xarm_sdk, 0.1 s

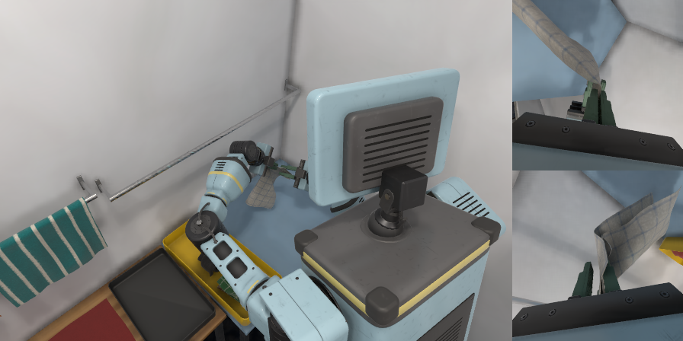R 590 -127 214, 88 40 -27, -47 60 -65, 18. L 589 -78 263, 8 -69 -72, 46 -61 64, 2. Base. Camera -122 456 1099, 60 -39 -70, -52 -85 2
right.set_servo_cartesian([590.0, -126.5, 214.0, -112.8, 45.4, -82.2])
right.set_gripper_position(137)
left.set_servo_cartesian([589.1, -78.1, 262.8, 138.4, 15.6, 23.5])
left.set_gripper_position(17)
base.move(0.0, 0.0, 0.0)

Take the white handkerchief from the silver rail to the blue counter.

right.set_servo_cartesian([589.3, -131.4, 211.0, -112.8, 45.4, -82.3])
right.set_gripper_position(121)
left.set_servo_cartesian([589.1, -78.3, 262.7, 138.4, 15.6, 23.5])
left.set_gripper_position(24)
